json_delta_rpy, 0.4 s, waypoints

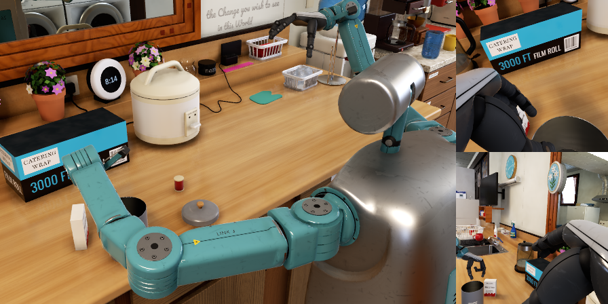R 518 -181 459, -21 75 -62, 71 56 43, 96, tips 15 -12 123, 21 106 124, 4 106 125. L 567 411 171, 0 -46 -89, -99 -10 5, 25, tips 15 -19 125, 15 -75 125, 6 -43 74. Camera -321 828 827, 64 -59 -49, -67 -74 2

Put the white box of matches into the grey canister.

{"right": {"position": {"x": -0.2, "y": 0.0, "z": 0.1}, "thumb": {"thumb_x": 0.0, "thumb_y": 0.1, "thumb_z": 0.0}}, "left": {"position": {"x": 25.8, "y": 16.3, "z": -6.1}, "rotation": {"roll": -0.4, "pitch": -1.2, "yaw": 16.7}, "thumb": {"thumb_x": 0.1, "thumb_y": 0.2, "thumb_z": 0.0}, "index": {"index_x": -0.1, "index_y": 0.0, "index_z": 0.0}, "middle": {"middle_x": -0.1, "middle_y": 0.0, "middle_z": 0.1}}}
